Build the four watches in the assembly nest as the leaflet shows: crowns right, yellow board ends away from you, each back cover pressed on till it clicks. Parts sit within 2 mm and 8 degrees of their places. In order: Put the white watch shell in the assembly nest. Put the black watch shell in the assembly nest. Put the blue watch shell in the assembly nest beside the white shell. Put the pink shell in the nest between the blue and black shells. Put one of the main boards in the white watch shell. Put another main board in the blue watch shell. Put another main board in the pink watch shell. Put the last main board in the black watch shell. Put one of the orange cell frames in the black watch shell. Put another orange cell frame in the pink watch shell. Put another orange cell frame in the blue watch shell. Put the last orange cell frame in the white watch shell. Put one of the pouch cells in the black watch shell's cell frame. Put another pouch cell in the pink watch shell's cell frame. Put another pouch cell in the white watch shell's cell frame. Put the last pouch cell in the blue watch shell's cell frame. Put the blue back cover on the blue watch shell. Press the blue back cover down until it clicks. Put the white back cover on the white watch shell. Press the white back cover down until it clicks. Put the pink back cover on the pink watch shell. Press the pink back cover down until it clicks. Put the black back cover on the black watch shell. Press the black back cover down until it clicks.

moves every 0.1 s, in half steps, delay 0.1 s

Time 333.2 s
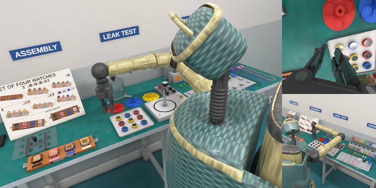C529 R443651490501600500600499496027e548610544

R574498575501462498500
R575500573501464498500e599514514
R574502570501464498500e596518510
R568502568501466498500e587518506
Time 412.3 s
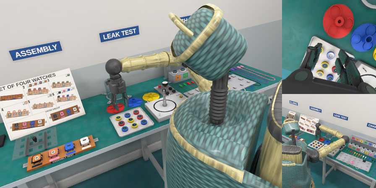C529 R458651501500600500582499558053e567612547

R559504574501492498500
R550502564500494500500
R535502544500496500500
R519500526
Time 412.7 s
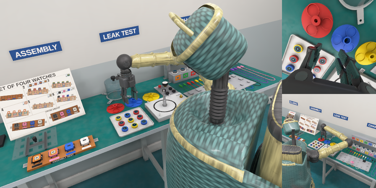C529 R470652515500600500579500562053e582613547

R507500510
R502500501
hold
hold
hold
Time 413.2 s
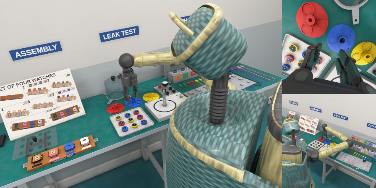C529 R470652516501600500579499562053e584613547

hold
R496498498
hold
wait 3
B500500495
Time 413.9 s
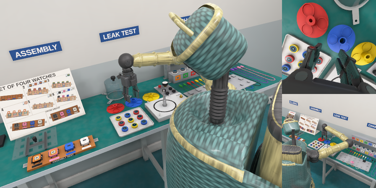C529 R470652516501600500579499562053e583613547

B500500484
B500500472
R504498502 B500500461
B500500452
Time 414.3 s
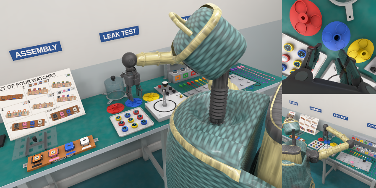C529 R479652521501600500582499557053e597613544

R503500499 B500500443
R503500499 B500500435
B500500429
B500500425
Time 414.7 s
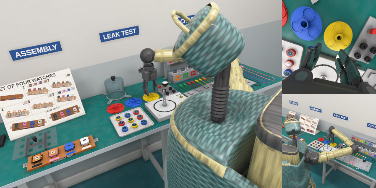C529 R509652532501600500591499541053e632613533

B500500422
R501498498 B500500421
B500500423
B500500426
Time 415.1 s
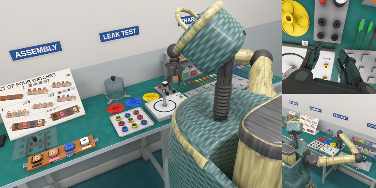C529 R550652538501600500598499519053e669613510

B500500430
B500500436
B500500445
R496500500501500498500 B500500453
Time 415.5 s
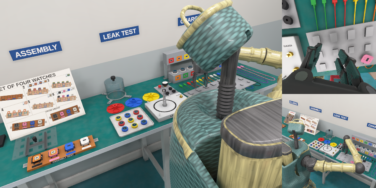C529 R586652535501600500600499499053e696613485

B500500463
B500500474
B500500485
R495500502
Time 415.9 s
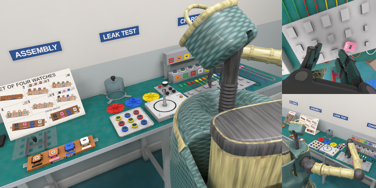C529 R603652531501600500599499489053e705613473

hold
hold
hold
R521506507500496500500
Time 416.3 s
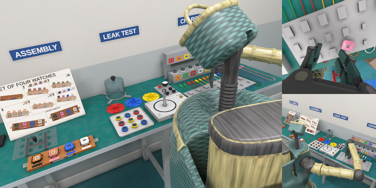C529 R603652531501600500599499488053e705613473

R543514517500492500500
R566526525500490500500
R575536529500488500500
R558530522500490500500
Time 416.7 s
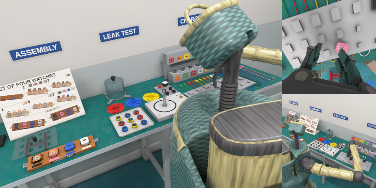C529 R614656536501600500600499494053e711616467

R534518513502494501500
R513506506
hold
R500500500
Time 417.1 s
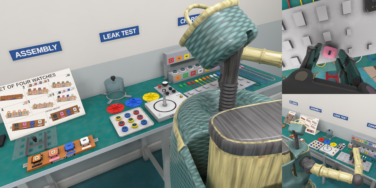C529 R620660538500600500600500498053e713617464

hold
R499498497
hold
hold
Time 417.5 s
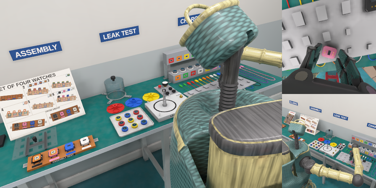C529 R620660538501600500600499498053e713617464

R496498498
hold
hold
hold
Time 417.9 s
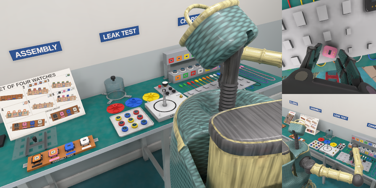C529 R620660538501600500600499498053e713617464

R500506500
R500514500
R500516500
R500514500e499514502
R500510500e500508500
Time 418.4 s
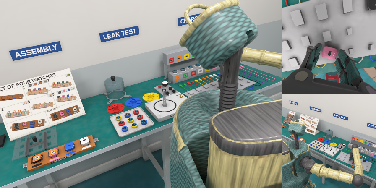C529 R620662538501600500600499498053e713619464

R501506498e501500498
Re500504500
hold
hold
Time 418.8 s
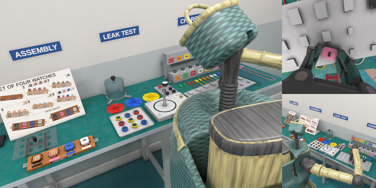C529 R621663538501600500600499498053e713619464

hold
R500498500498500499489
hold
R498500499
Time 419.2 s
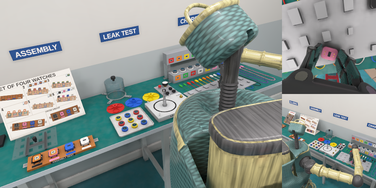C529 R621663538501600500600499498047e713619464

hold
hold
R498504499500500500500
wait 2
R498490499
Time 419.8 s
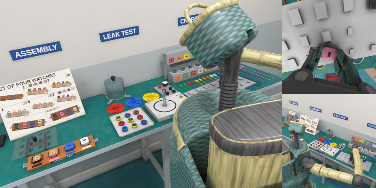C529 R621663538501600500600499498044e713619464

R496478498
R484478497500504500500
R469486497500510500500
R460492497500514500500
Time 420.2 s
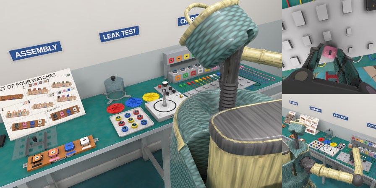C529 R618660538501600500600499496042e711617467

R475494498
hold
R500500500
R497500501
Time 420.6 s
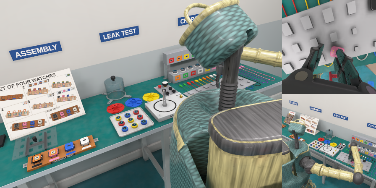C529 R614659537501600500600499491042e710617468

hold
hold
R498500499500500500528
hold
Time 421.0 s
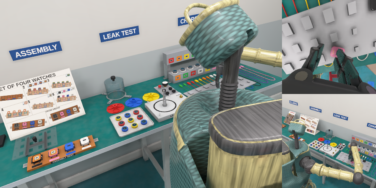C529 R614659537501600500600499491042e710617469

hold
R500498500
hold
hold
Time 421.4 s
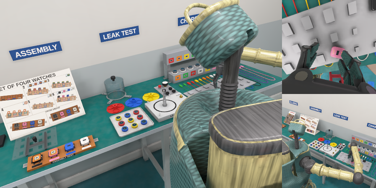C529 R614659538501600500600499491070e709617469

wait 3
R500500500
hold
R500500500
hold
hold
R503498499496498500483
R505498498488498501500
R511496496480498500500
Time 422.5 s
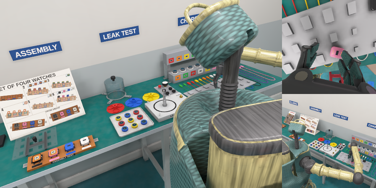C529 R615659538501600497600499492056e709617469

R515494496472496499500
R516494494469494501500
R516498494471494502500e487492514
R516500494473496501500e489478510
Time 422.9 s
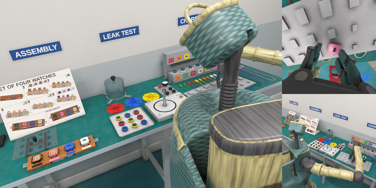C529 R618658536500597475600499496053e707616472

R513498495476496500500e490472509
R509498495482496501500e490478509
R505500498489498500500e493486506
hold
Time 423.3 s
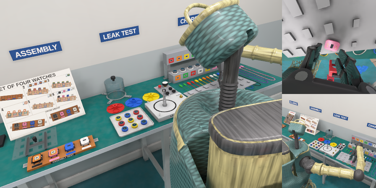C529 R621658536500592461600499498053e705611473

hold
hold
R501508498
R501516498e502492496
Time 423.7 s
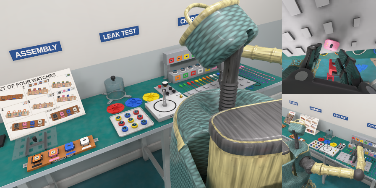C529 R621658536500592461600499498053e705611473

R501518498e498486499
R498512499e502488496
R498508499e501494498
hold
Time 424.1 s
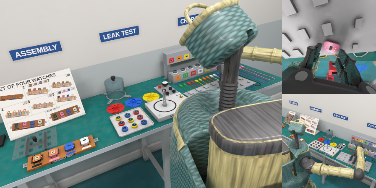C529 R621662535500592461600499498053e705609473

R500502500
R500500500500500500489
hold
hold
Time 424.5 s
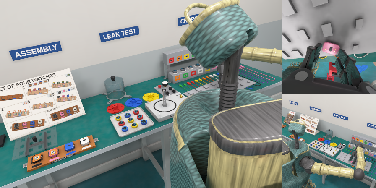C529 R621662535500592461600499498048e705609473

hold
hold
hold
R492486499500502500500
R483476499501504498500
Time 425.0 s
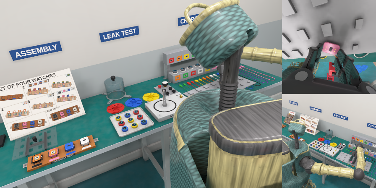C529 R620660535500592461600499497045e705608473

R463478499503510497500
R444484497505518498500
R425484497506526496500
R407484498509532495500
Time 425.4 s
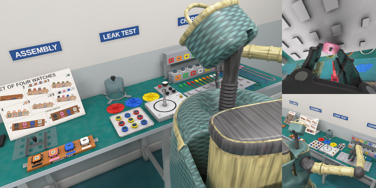C529 R609657535498593464599497485045e701605477

R398484498509534495500
R394484497508534497500e458482536
R392484496507536499500e452484538
R392486496507536499500
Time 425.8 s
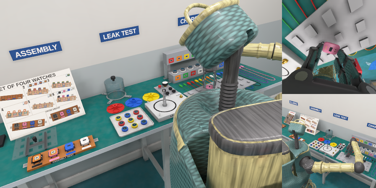C529 R587654535493596471591494460045e691600485

R394486497507536499500
R392488496507538499500
R392490498506538501500
R393492498506536501500
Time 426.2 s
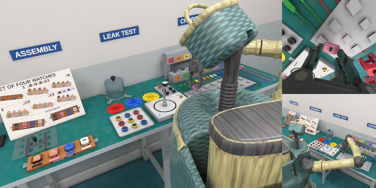C529 R561651534487597479575496434045e678594493

R393494498505538502500e437482533
R392494498505538502500e435484532
R392496498505538504500
R392496498505538504500
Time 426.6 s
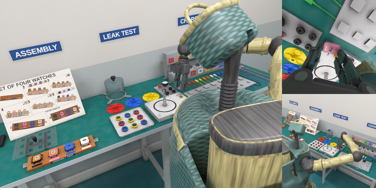C529 R541650534483597486556498417045e663589501

R396498497505536504500
R401498497503534503500
R413500498502530505500
R430500499502524505500
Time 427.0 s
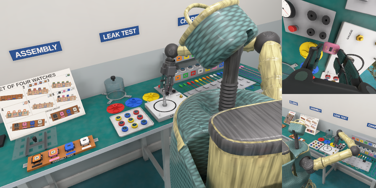C529 R519650533478597493533500406045e647584505

R454500499503516503500
R474500499501510503500
R489500500
hold
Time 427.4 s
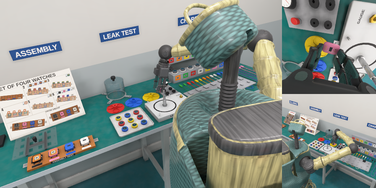C529 R513650533476597495525502403045e642583506

hold
B500500503
B500500510
B500500521
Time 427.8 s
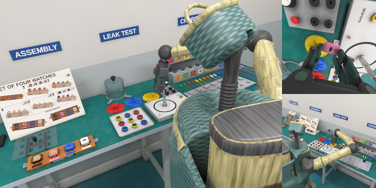C529 R511650533475597495526502404045e640583508

R496500500 B500500533
B500500544
B500500554
R498500499 B500500561
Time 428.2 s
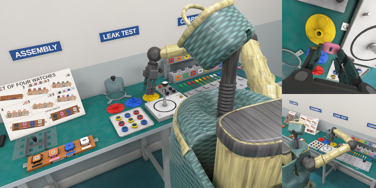C529 R489650526476597492538502408045e621583517

R496500498 B500500568
B500500574
B500500576
B500500578
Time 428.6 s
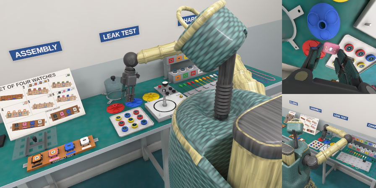C529 R455650508479597487558501418045e586583528

B500500578
R499500497 B500500577
B500500573
B500500567
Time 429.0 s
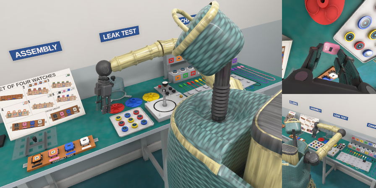C529 R424650480483597483575501434045e547583530

R502500501 B500500559
B500500552
B500500543
R502498501 B500500531
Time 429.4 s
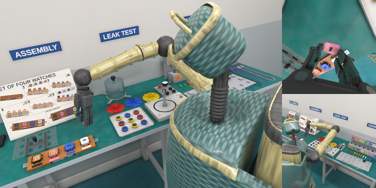C529 R407651458486597480584501446045e520583527

B500500520
R501498503 B500500509
R501500503
hold
